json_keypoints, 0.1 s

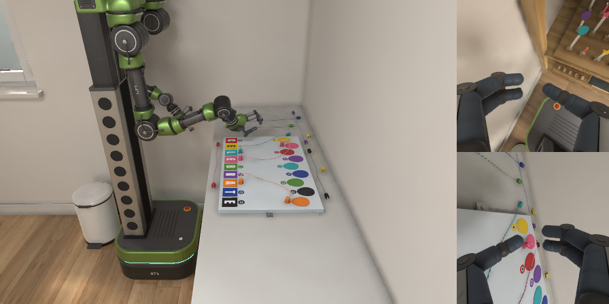R 585 -127 972, 84 44 -31, 40 -12 91, 25, tips 0 -21 129, 12 20 131, -12 21 131. L 213 254 783, 46 43 -78, 40 -88 -25, 25, tips 0 22 129, 12 -20 130, -12 -21 130. Base. Camera 498 -1528 1629, -4 87 -50, 100 3 -3
{"right": {"points": [484.3, -179.6, 1010.1, 576.3, -124.1, 952.0, 594.4, -129.6, 992.7], "thumb": [0.0, -21.4, 129.5], "index": [11.5, 20.4, 130.8], "middle": [-11.5, 20.7, 131.1]}, "left": {"points": [158.5, 202.3, 876.7, 222.4, 233.6, 777.5, 204.2, 273.4, 788.6], "thumb": [0.0, 21.6, 129.4], "index": [11.5, -20.5, 130.5], "middle": [-11.5, -20.7, 130.3]}, "base": [0.0, 0.0, 0.000]}

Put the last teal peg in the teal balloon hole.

{"right": {"points": [509.7, -179.4, 1015.3, 593.5, -117.4, 951.8, 610.3, -113.9, 993.2], "thumb": [0.0, -20.8, 129.6], "index": [11.5, 20.3, 130.9], "middle": [-11.5, 21.2, 131.0]}, "left": {"points": [158.7, 202.5, 876.7, 222.6, 233.6, 777.3, 204.3, 273.5, 788.4], "thumb": [0.0, 21.5, 129.6], "middle": [-11.5, -20.8, 130.3]}, "base": [0.0, -0.2, 0.000]}
